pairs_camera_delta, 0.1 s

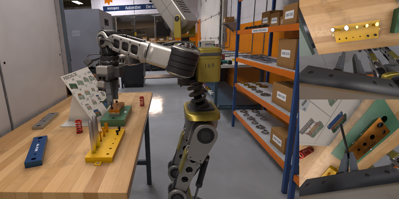R -208 16 1216, 4 97 26, 63 -23 74, 5. L -136 -9 847, 4 97 25, 41 -25 88, 23. Base. Camera 1283, -4 -97 -25

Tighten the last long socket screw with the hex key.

R: position x=-1 y=-20 z=+0 rotation rx=+0.0 ry=+0.0 rz=+0.1 grip=-5 | L: position x=+0 y=+0 z=+0 | base forward=+0 left=+0 turn_left=+0.0
